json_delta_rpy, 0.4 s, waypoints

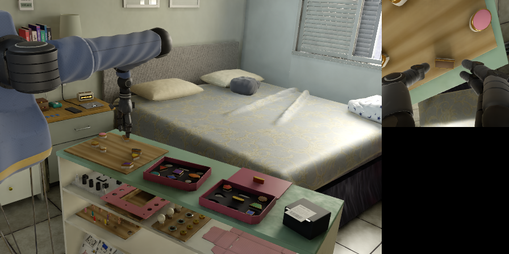R 832 102 62, -1 0 -100, 56 83 -1, 72, tips 0 -48 176, 15 47 178, -15 47 178. Base. Camera -597 -1172 798, 80 49 -35, 53 -84 5

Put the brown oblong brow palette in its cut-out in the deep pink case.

{"arm": {"position": {"x": -0.4, "y": -1.7, "z": -10.3}, "rotation": {"roll": 0.1, "pitch": 0.0, "yaw": -1.0}, "grip": 0.41, "thumb": {"thumb_x": 0.0, "thumb_y": 5.0, "thumb_z": 0.0}, "index": {"index_x": 0.0, "index_y": -5.0, "index_z": 0.0}, "middle": {"middle_x": 0.0, "middle_y": -5.0, "middle_z": 0.0}}, "base": {"forward": 0.0, "left": 0.2, "turn_left": 0.0}}
